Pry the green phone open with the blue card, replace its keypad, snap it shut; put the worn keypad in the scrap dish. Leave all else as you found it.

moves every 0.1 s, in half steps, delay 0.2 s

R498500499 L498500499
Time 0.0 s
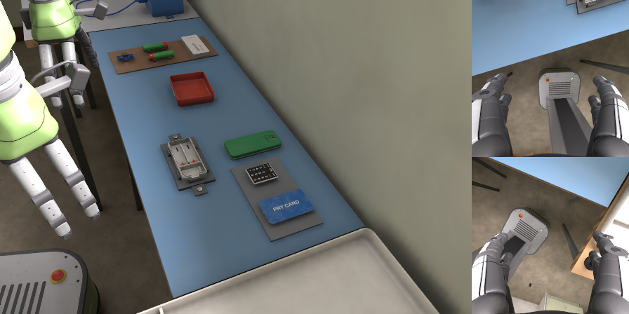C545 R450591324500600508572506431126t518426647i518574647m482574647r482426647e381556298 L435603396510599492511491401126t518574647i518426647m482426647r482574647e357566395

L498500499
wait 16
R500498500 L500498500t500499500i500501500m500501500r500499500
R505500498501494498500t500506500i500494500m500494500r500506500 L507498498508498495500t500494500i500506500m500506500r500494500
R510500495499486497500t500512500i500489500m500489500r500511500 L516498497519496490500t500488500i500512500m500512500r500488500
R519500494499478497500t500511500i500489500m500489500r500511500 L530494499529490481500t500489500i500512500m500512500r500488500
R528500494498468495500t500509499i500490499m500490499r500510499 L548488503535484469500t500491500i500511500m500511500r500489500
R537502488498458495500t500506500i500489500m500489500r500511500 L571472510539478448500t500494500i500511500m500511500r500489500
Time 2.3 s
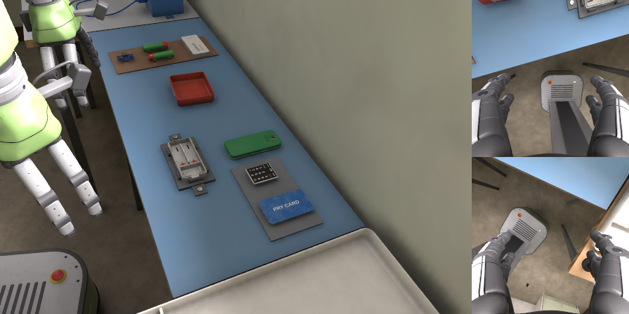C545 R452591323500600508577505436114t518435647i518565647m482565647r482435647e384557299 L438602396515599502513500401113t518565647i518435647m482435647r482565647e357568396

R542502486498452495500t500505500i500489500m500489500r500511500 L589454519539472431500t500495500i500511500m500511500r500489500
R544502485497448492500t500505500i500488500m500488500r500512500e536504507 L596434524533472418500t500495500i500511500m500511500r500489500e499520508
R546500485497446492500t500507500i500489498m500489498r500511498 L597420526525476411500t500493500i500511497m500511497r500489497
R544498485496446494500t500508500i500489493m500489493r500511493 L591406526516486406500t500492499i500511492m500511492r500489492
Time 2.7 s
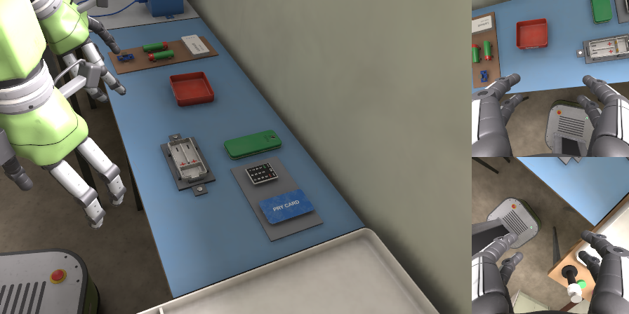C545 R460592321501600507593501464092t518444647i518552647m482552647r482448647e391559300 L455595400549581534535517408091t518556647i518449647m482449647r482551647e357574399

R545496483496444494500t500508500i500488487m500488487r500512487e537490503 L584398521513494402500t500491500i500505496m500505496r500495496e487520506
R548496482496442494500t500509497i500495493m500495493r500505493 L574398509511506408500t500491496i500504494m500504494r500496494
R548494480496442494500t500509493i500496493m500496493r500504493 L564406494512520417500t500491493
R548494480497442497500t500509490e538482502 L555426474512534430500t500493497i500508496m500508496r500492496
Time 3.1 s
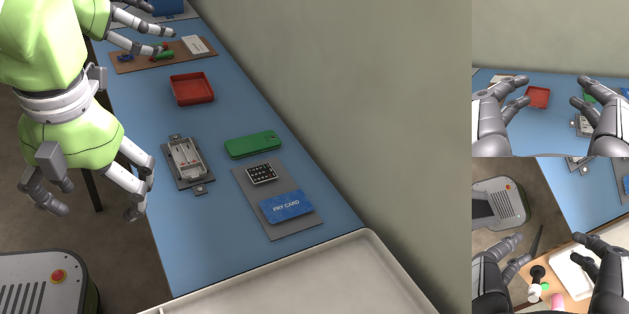C545 R471592317503600505600497505067t518453647i518536637m482536637r482464637e400557301 L476573405583529547550497413070t518546646i518460641m482460641r482540641e354579400

R548492482497442497500t500505493e537472499 L552452453512546445500t500485501i500522493m500522493r500478493e493516495
R546490481495440496500t500504494e539480500 L549488433512556468500t500499497i500499500m500499500r500501500
R541490481497444497500t500503498i500498500m500498500r500502500e537484499 L545520425511558487500t500495497i500504499m500504499r500496499e518510487
R530492483497458497500t500506500i500490497m500490497r500510497 L533534442508544501500t500506496i500488503m500488503r500512503
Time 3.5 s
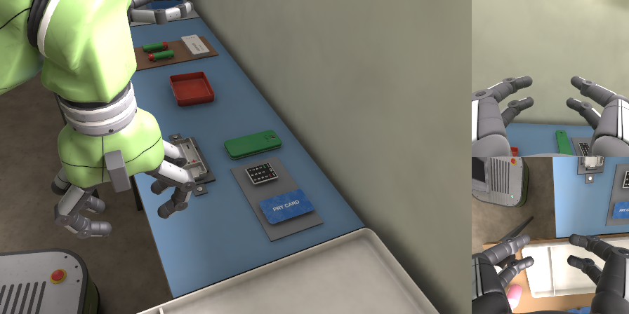C545 R483591313503600504586496552054t518464636i518534633m482534633r482466633e409553301 L490558394597483516514487402041t518532642i518475635m482475635r482525635e355582398

R521492489499472497500t500500499i500501500m500501500r500499500e518490498 L521534461508530507500t500504498e506486496
R514492492499478497500t500499498i500503501m500503501r500497501 L516534470507522511500
R512494492498480499500 L517538466506524513500
R514494492498480499500 L517540466505524515500
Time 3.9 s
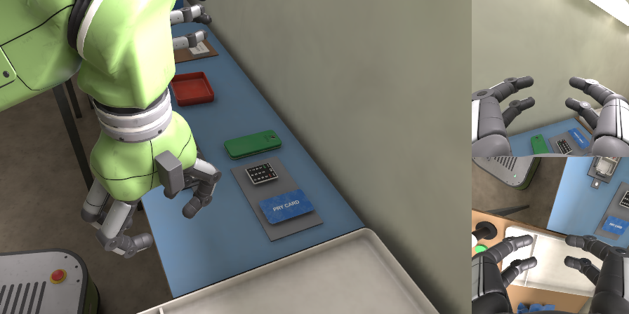C545 R489589310503600503570496571049t518467634i518532633m482532633r482468633e414551301 L496566383599486492491492401057t518537638i518464638m482464638r482536638e358579397

R516494491498478499500e515484499 L519548460504526523500e534402496
R518494492498474499500 L519558456505524532500
R518492492498474499500e511496500 L522570459507522537500e546428496
R519492490498474499500 L517562466506518534500
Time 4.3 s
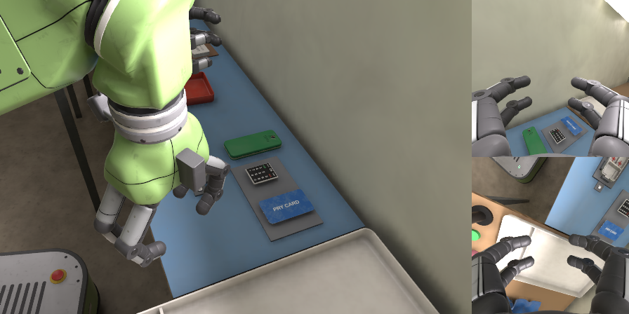C545 R492588308502600502557497582052t518466633i518534633m482534633r482466633e417549301 L500575376597500477477494403059t518537638i518463638m482463638r482537638e364561396

R516492491498476499500 L514552475506510530500e535474498
R512492492498478499500e516492497 L509544482506504530500e525498497
R512492492500480500500e514486497 L509536486506502528500e525500497
R512492492500480500500e516486497 L511536487508500529500e529494496
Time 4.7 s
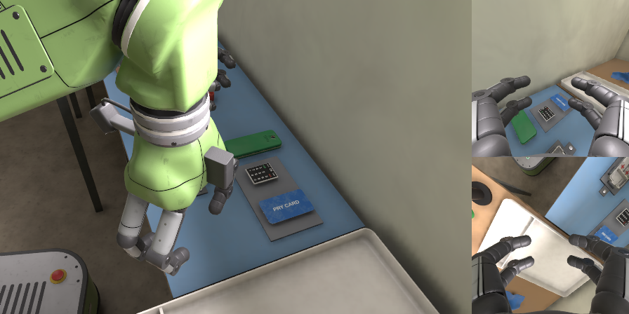C545 R496587306502600502540498591052t518466633i518534633m482534633r482466633e421548300 L504588369592523469470492405059t518537638i518463638m482463638r482537638e371554395

R514494490498478499500e516490497 L512536485508498529500e534494494
R516492491498476499500 L513524482510490530500e535490492
R519488490498472499500 L514512480513484528500e537486486
R518488487497470501500e522484498 L517498477513480527500e541492481
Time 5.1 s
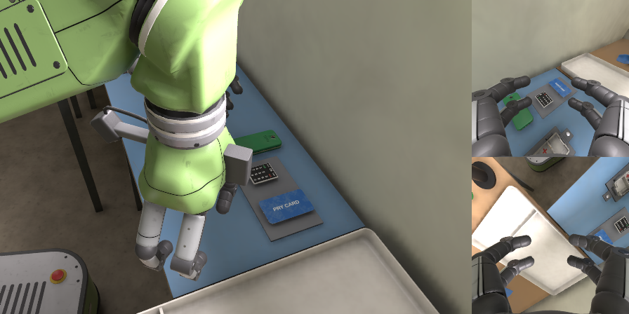C545 R500586304502600501525498597052t518466633i518534633m482534633r482466633e425545300 L507596366586544473474492404059t518537638i518463638m482463638r482537638e378553394

R518488486499466502500e525482497 L515468461512470519500
R521486484500464500500e527486495 L512432445511462511500
R518486487498470499500 L505416442508464501500
R512490492498478499500 L496422447503472493500
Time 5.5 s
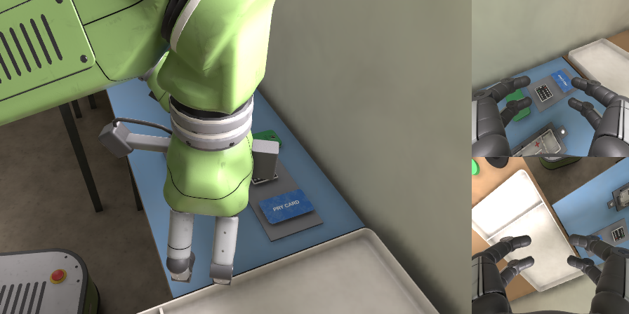C545 R504584301500600501503499600052t518466633i518534633m482534633r482466633e430542299 L510593359582557492491498400059t518537638i518463638m482463638r482537638e387550388

R506494496500486500500 L491442460501482492500
R503494499500492500500 L492460476498488495500
L493480489
R497496501498498499500 L496494499
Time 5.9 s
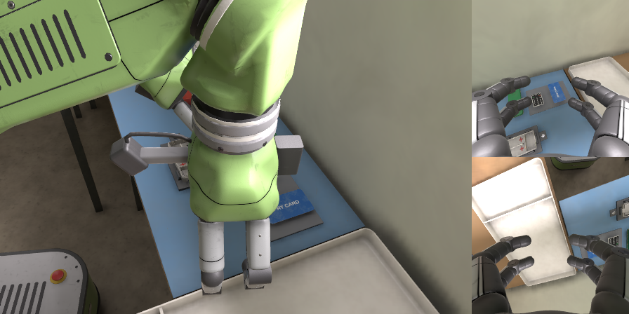C545 R507582299500600501488499599052t518466633i518534633m482534633r482466633e433541298 L510577349584553509511500401059t518537638i518463638m482463638r482537638e390547382

hold
L499498502501500498500
hold
hold
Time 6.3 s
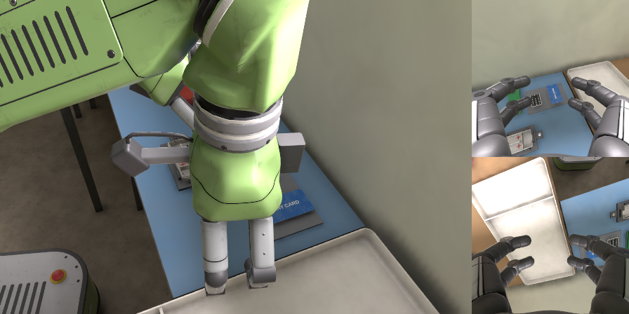C545 R507582299500600500487500599052t518466633i518534633m482534633r482466633e433541299 L509576349584553510511500401059t518537638i518463638m482463638r482537638e390547382

Re503488499 Le506550496
L497500501
B502500504
B507500516
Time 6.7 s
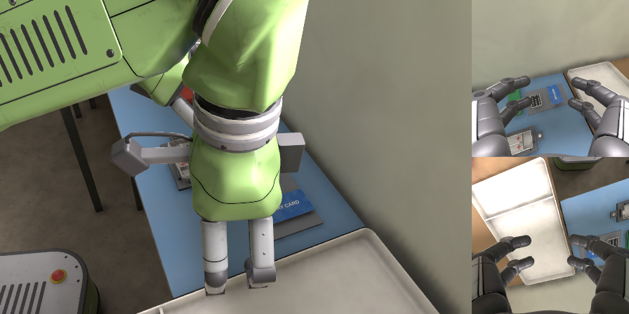C545 R507582299500600500487500599052t518466633i518534633m482534633r482466633e432540299 L509577349584553510511500401059t518537638i518463638m482463638r482537638e390554382

B514500534
B520501550
R504502506 B525501560
B526501562
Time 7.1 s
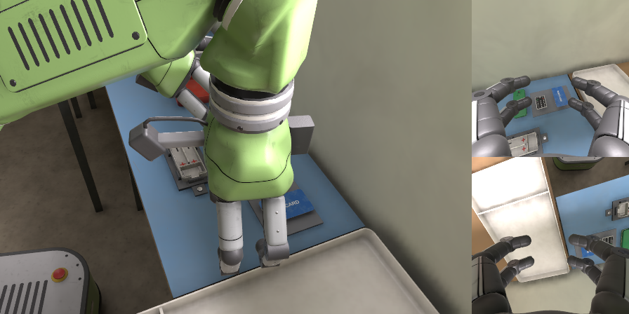C545 R515582313500600500478500598052t518466633i518534633m482534633r482466633e442540307 L513576363583552517520500402059t518537638i518463638m482463638r482537638e392554386

B523501556
B518501544
B511501527
hold
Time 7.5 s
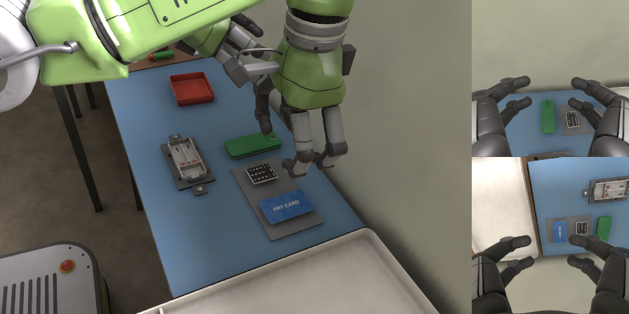C545 R529583344500600500462500592052t518466633i518534633m482534633r482466633e456540324 L519577392579553531536500407059t518537638i518463638m482463638r482537638e394554394

hold
hold
hold
hold
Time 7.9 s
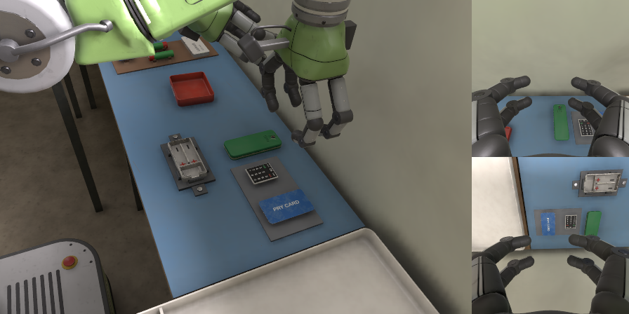C545 R528582346500600500460500592052t518466633i518534633m482534633r482466633e457540326 L517576395579552532538500407059t518537638i518463638m482463638r482537638e394554395

hold
hold
hold
hold
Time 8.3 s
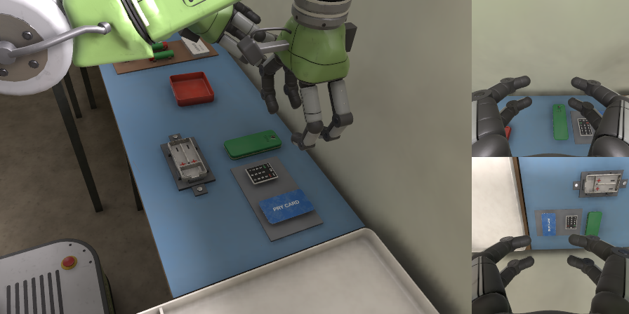C545 R529582347500600500460500592052t518466633i518534633m482534633r482466633e457540326 L518577395579553532538500407059t518537638i518463638m482463638r482537638e394554395

hold
R497500501 L497500501
R499510502e504510501 L499510502e502510501
R499522502e502522501 L499522502e503524499
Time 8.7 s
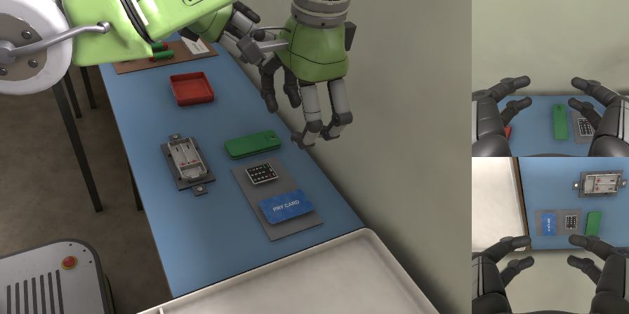C545 R529582346500600500460500592052t518466633i518534633m482534633r482466633e457540326 L518577395579553532538500407059t518537638i518463638m482463638r482537638e394554395

R497534501e502536501 L497534501e502536501
R496542500e502544501 L497544501e502542501
R496552499e500552500 L496554499e500546500
R498552499e502550501 L498550499e502548501
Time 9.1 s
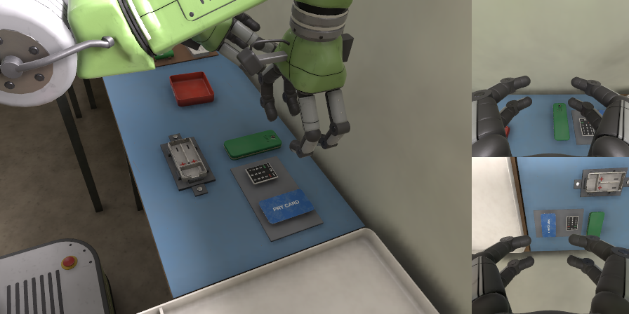C545 R529589347500600500460500592052t518466633i518534633m482534633r482466633e457548326 L518584395579553532538500407059t518537638i518463638m482463638r482537638e394560395

R497544501e502546501 L497542501e502546501
R497542501e502544501 L497542501e502544501
R497542501e502544501 L497544501e502544501
R496540500e502542501 L497540501e502544501
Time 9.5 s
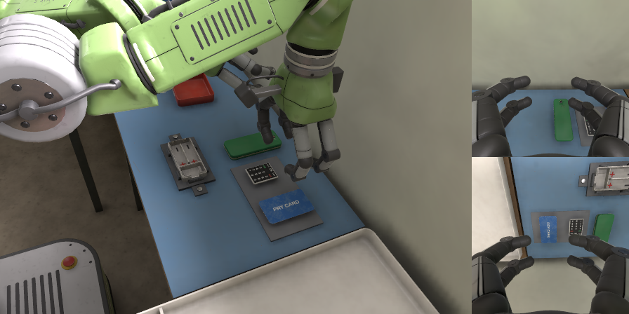C545 R529599346500600500460500592052t518466633i518534633m482534633r482466633e457558326 L518593395579553532538500407059t518537638i518463638m482463638r482537638e394571395

R497540501e502542501 L497540501e502542501
R497540501e502542501 L496540500e502542501
R498540499e502542501 L498542499e502542501
R498538499e502540501 L498538499e503542499
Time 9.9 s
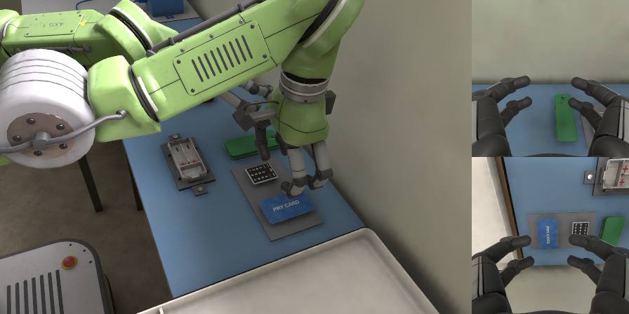C545 R529609346500600500461500592052t518466633i518534633m482534633r482466633e457567326 L518603395579553532538500407059t518537638i518463638m482463638r482537638e394580395

R497538501e502540501 L497538501e502542501
R497532501e504538501 L497534501e502538501
R497520501e504528501 L497522501e503532499
R498508499
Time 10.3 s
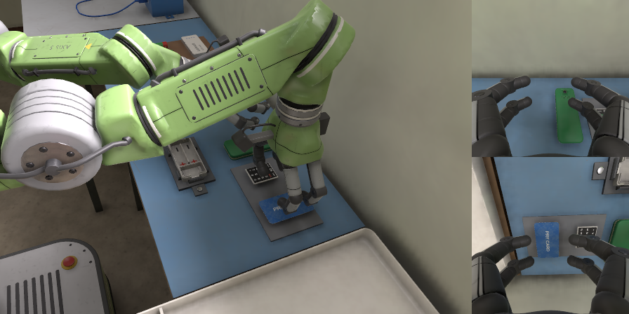C545 R529617346500600500460500592052t518466633i518534633m482534633r482466633e457576326 L518612395579553532538500407059t518537638i518463638m482463638r482537638e394589395

L498500499
hold
hold
R497500501
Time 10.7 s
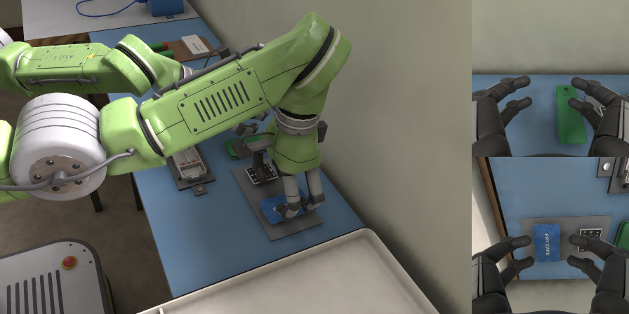C545 R529619346500600500460500592052t518466633i518534633m482534633r482466633e457577326 L518614395579553532538500407059t518537638i518463638m482463638r482537638e395591395

R497502501
R498520495
R498540489500498500500
R497544490
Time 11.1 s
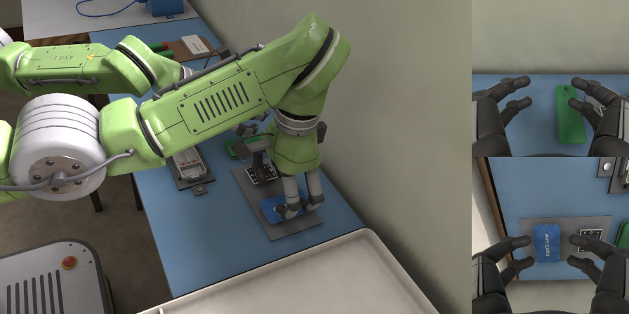C545 R529622346500600500460500592052t518466633i518534633m482534633r482466633e457579325 L518614395579553532538500407059t518537638i518463638m482463638r482537638e395591395

R497534497
R498518499
hold
hold
